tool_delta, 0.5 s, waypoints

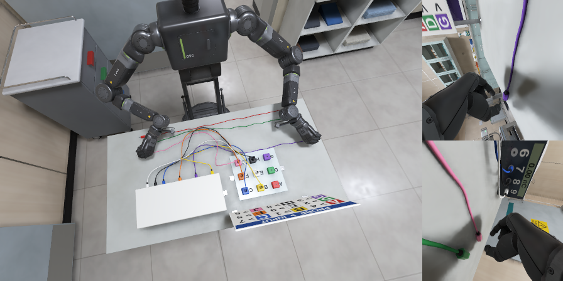R -429 960 311, -83 54 -12, 14 0 -99, 13, tips 15 27 124, 15 67 125, 7 44 74, -10 40 66, -21 39 60. L 513 961 384, 83 54 11, -12 -1 99, 12, tips 15 -27 124, 15 -66 125, 7 -44 74, -10 -40 66, -21 -39 60. Base. Camera 1003, -4 93 36, 100 5 0

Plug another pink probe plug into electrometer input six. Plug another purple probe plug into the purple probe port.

R528500518500500500494t500504500i500495500m500500499r500500500l500500500 L528500518501500500494t500496500i500504500m500501500r500500500l500500500 B500500500
